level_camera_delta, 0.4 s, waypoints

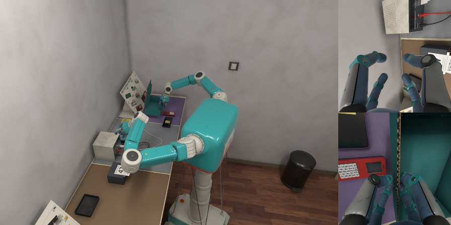R -40 1234 1801, -26 96 5, -56 -19 81, 3, tips 0 -7 122, 9 0 122, 0 9 123, -8 0 123. L -287 997 1146, -66 72 21, 70 48 53, 43, tips 0 29 123, 28 0 123, 0 -28 123, -28 0 123. Base. Camera 1319, 1 59 81, 100 -2 0

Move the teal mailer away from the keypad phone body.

R528490478500499500497t500514491i480500486m499479485r523500483 L500499499t500500500i500500499m500501500r499500500 B500500500
